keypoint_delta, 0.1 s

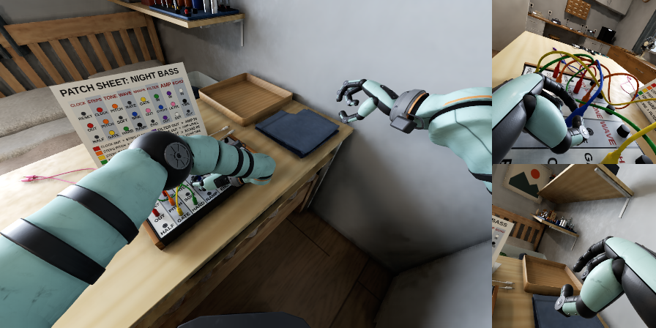R 216 226 385, -54 73 42, -9 -55 83, 13, tips 14 22 91, 14 57 91, 5 37 62. L -149 447 353, -73 41 54, 59 0 81, 1, tips 14 -29 90, 17 -47 92, 6 -38 52. Base. Head -3 38. Camera 1323, 0 74 67, 100 -1 0

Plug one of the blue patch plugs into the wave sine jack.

R500500500501502496500498504t500500499i500500500m500500500 L499502500497499497502499504t502491496i501510494m500500500 B500500500 E500500
